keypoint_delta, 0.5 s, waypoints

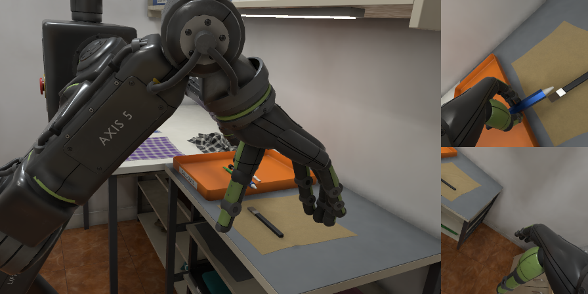R 73 199 384, 0 100 0, 91 0 41, 96, tips 15 -12 123, 21 106 124, 4 106 125, -13 107 122, -28 104 102. L 101 432 1085, -10 99 -5, -90 -11 -41, 15, tips 15 -31 124, 24 -61 126, 6 -62 125, -10 -42 56, -22 -42 51. Base. Camera 1318, 2 30 95, 100 -7 0

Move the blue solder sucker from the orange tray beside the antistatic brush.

R500500500500500500500500500 L572526412491495495464496483t501487496i499507498m500505498r499500501l501501500 B500500500
